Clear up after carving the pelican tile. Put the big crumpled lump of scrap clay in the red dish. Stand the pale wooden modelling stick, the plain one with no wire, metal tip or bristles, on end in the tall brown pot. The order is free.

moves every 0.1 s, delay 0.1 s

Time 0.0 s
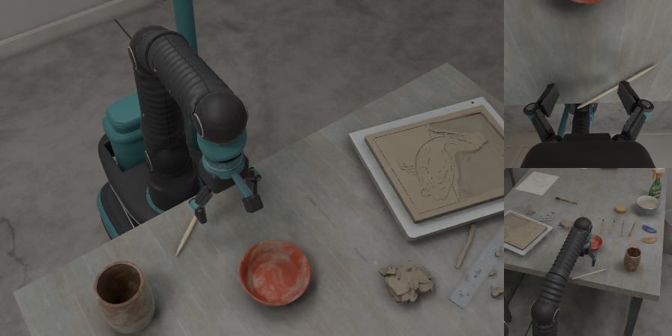C552 R490702382500600500417500444096e451679463

hold
R500497500
R500491500e500491500
R500484500e500482500
R500477500e500478500
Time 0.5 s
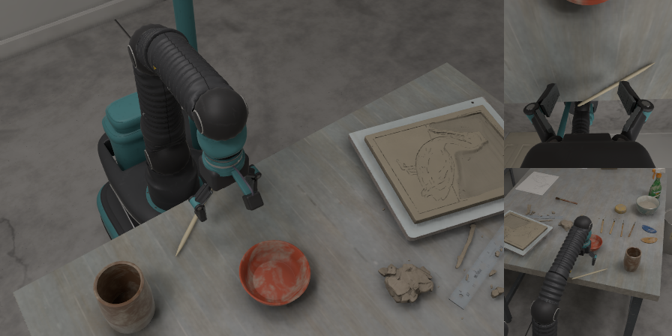C552 R490699382500600500417500444096e451678463

R500474500e501479498
R500475500e501479499
R500479500e500479500
R500480500e500479500
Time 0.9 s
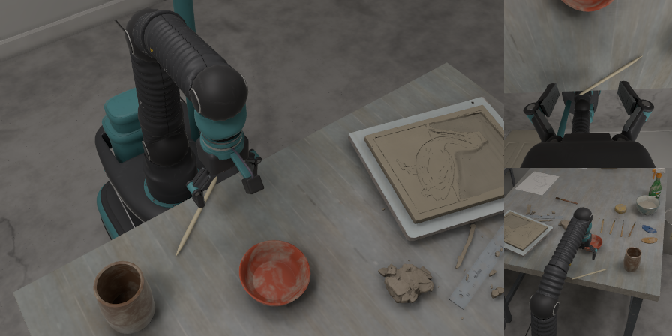C552 R490688382500600500417500444096e451669462

R500479500e500479500
R500482500e499479501
R500490500e499482503
hold
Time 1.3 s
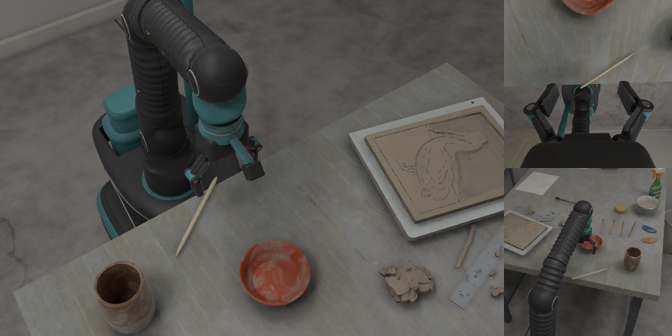C552 R490680382500600500417500444096e451659462

hold
hold
hold
hold
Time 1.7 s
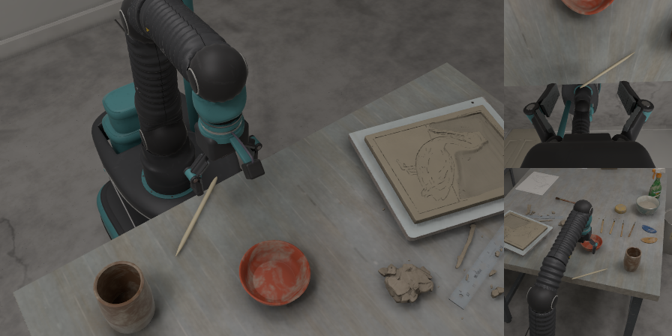C552 R490680382500600500417500444096e451657463

R505500498499500499500
R512501495498500499500
R525502491497500498500
R537503487495500496500
R544503484493500495500
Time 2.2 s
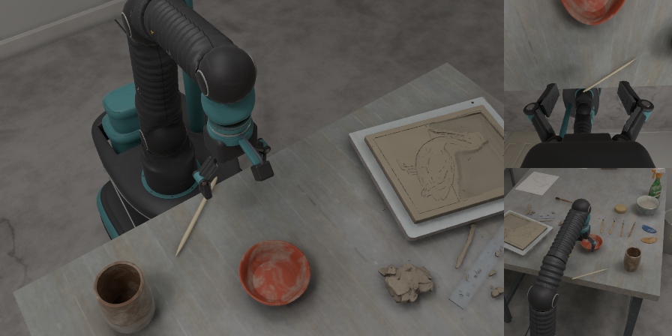C552 R496681380502600497417500444096e452658461

R547503482493500495500
R549503482493500495500
R549504482492500495500
R549504482492501494500
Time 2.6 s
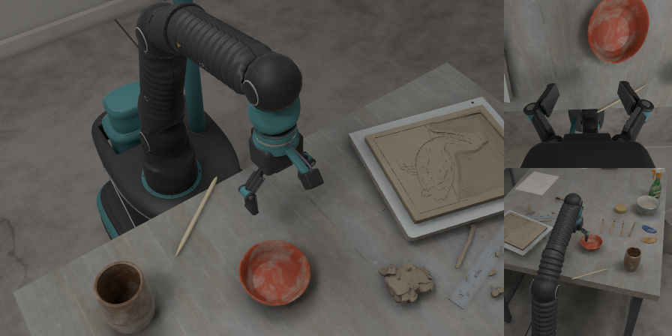C552 R515682373508599488417500444096e460660454

R549504482492501494500
R549504481492500494500
R549503481492500494500
R549503481492500495500
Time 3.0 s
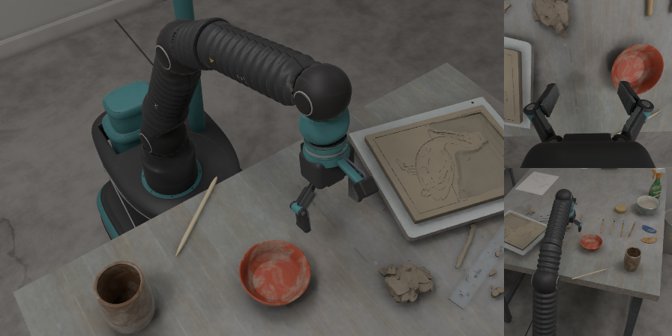C552 R537684365515596477417500445096e470665447

R548503483493500495500
R543505484494500495500
R535507485495500496500
R522507490
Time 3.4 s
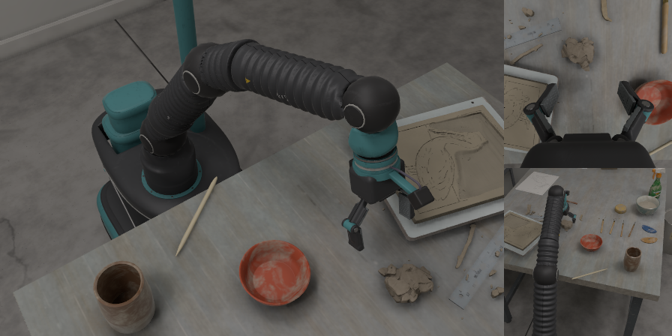C552 R557686357521592468416500445096e483672439

R510506494498500499500
hold
hold
hold
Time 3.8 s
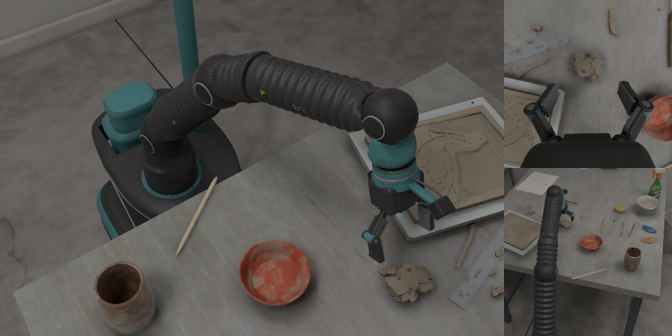C552 R563688354523591465416499445096e487675436

hold
R502506499
R504512497
R507522494
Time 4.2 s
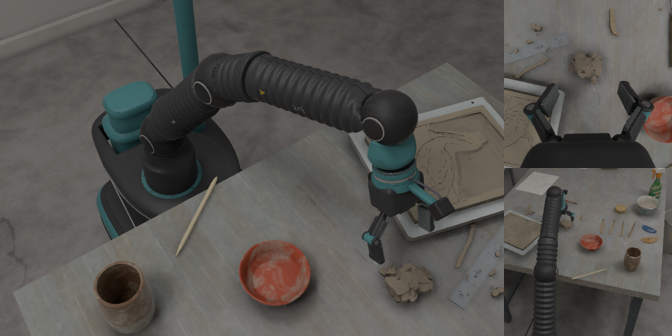C552 R563690354523591465416500445096e486675436

R509529491
R509532489
R507528490
R505519493
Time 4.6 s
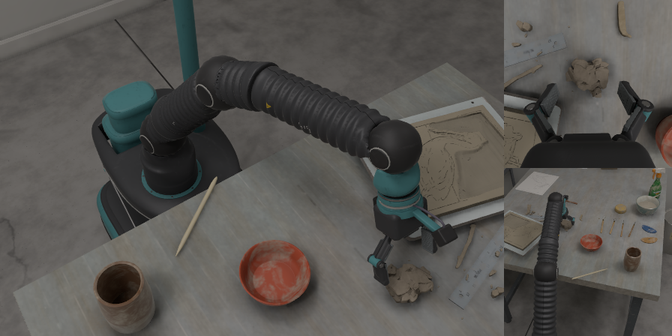C552 R567702350523591465416500445096e487676435

R503510496
R501504498
hold
hold
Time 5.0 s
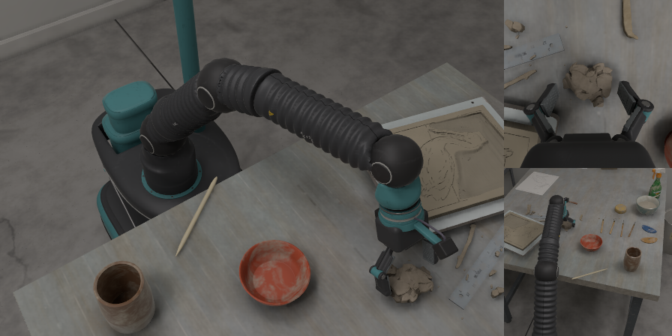C552 R568706348523591465416500445096e488677435

hold
R500499500500500500460
R500498500500500500460
R500499500500500500460
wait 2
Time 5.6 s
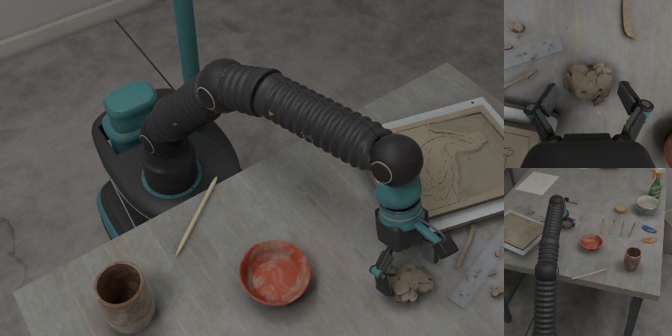C552 R568706348523591465416500445096e488677435

R499499500500500500460
R500500500500500500472
hold
hold
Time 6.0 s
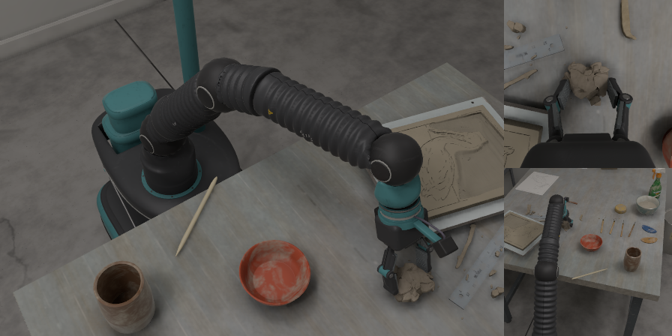C552 R568705349523591464416500445063e488677435

R501502500
R501499500
R499494500
R490486500501500500500
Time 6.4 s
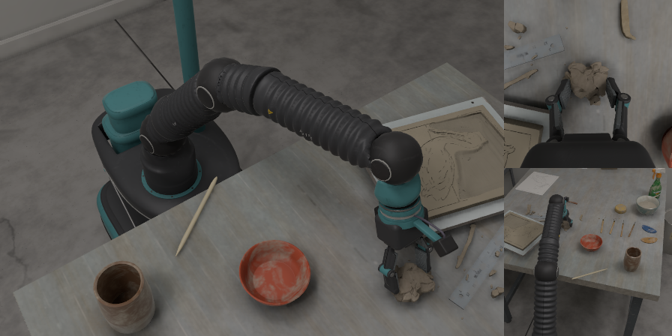C552 R568704349523591464416499445059e488677435

R477480500501501500500
R464479500501503500500
R455482501502504501500
R450483500502504501500
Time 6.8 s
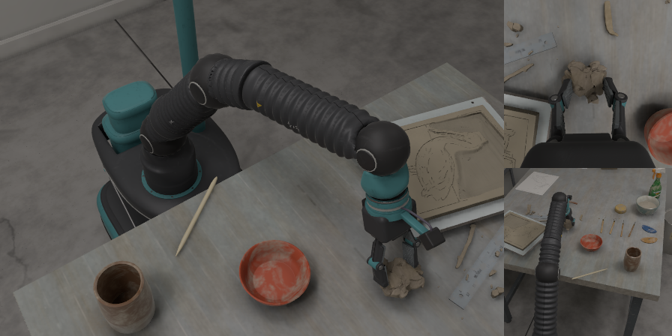C552 R559698349522591465415500447053e483674436

R450483500502504501500
R450484500502505501500
R450486500502505502490
R450488500502505502500
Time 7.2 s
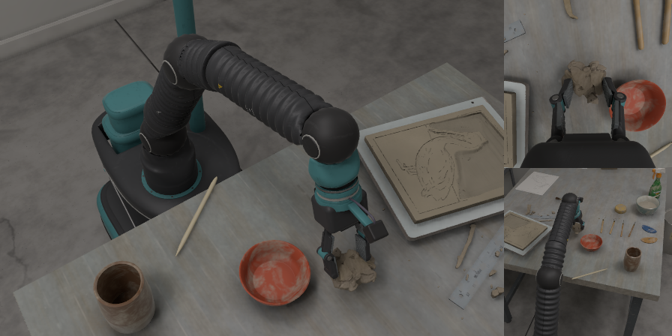C552 R537691349519592467412501452051e471667441

R451492500502504502500
R456497500502503502500
R465502500502503501500
R480505500
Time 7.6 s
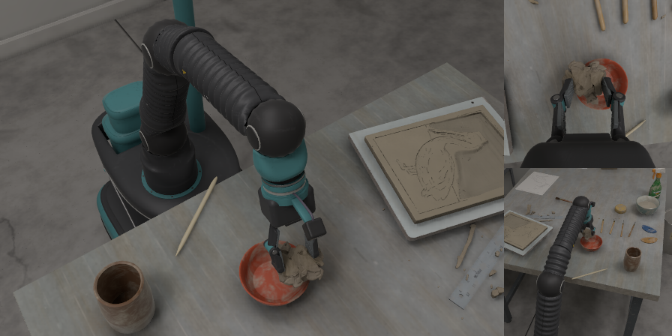C552 R517688349515594468409500458049e462663447

R492506500
R498504500
hold
R500499500500500501505
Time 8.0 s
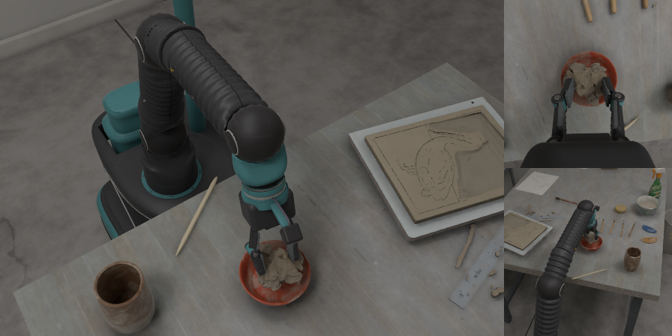C552 R511690349514594469409501459047e459661449

hold
hold
hold
hold
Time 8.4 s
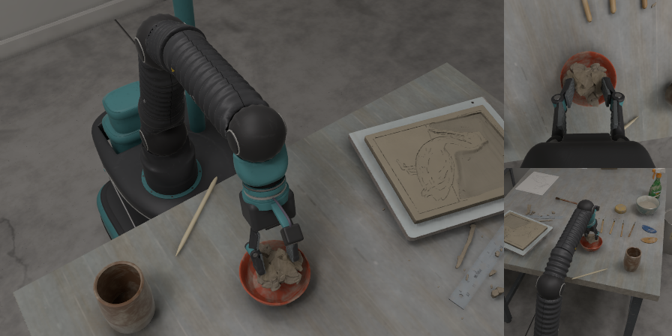C552 R511690349513594469409500459047e459662448

hold
hold
R499506501
R498514502
R499522501
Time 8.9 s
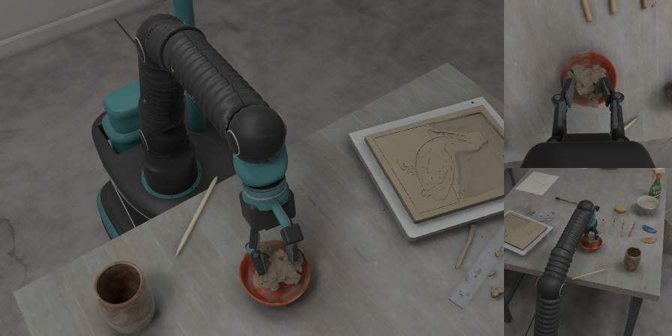C552 R511691349514594469409500459046e459661449

R500525501
R500520501
R500513500
R500508499500500500500
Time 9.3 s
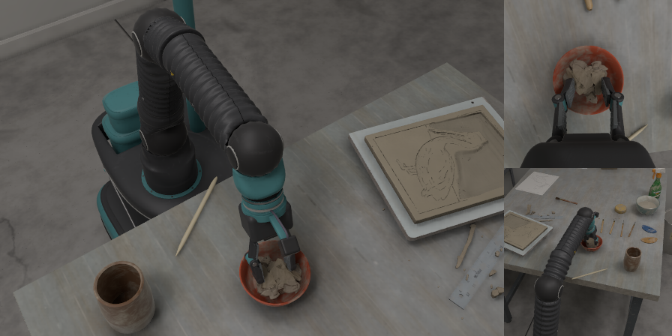C552 R511700349514594469409500459046e458660451

hold
hold
R500506499501500500518
hold
